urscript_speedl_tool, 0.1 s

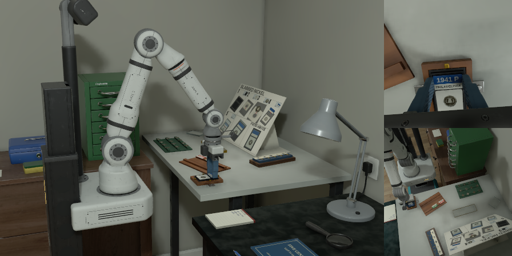R 82 650 1789, 0 100 0, 34 0 -94, 43. Base. Camera 681, 0 25 97, 100 0 0

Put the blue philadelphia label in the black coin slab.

speedl(in_tool([0.000, 0.000, 0.000, 0.00, 0.00, 0.00]), a=5)
rq_move(120)
set_base([0.000, 0.000, 0.00])
